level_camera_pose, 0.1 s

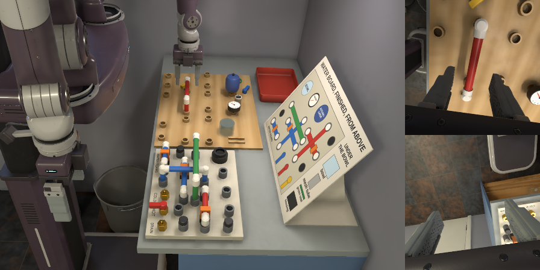R -232 581 523, 0 100 0, -1 0 100, 94. L -25 722 1173, -1 100 -1, 100 1 1, 54. Base. Camera 828, 2 63 77, 100 -4 0
R442645381500600500499500600094 L494681543499600499600501501054 B500500500

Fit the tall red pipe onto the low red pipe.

L494681543499600500600501501054
